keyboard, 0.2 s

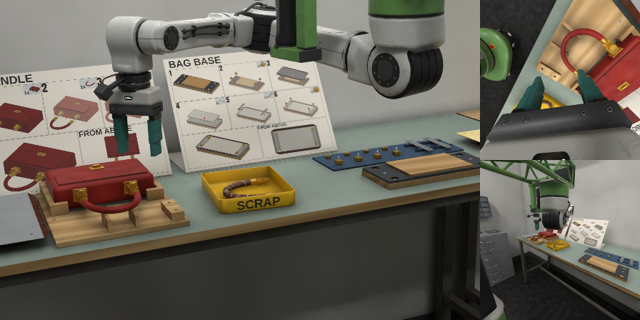R -219 413 1507, 0 100 0, -92 0 40, 65. Base. Camera 563, -1 28 96, 100 4 0

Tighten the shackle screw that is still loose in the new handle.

> d8 r12 s21 z28
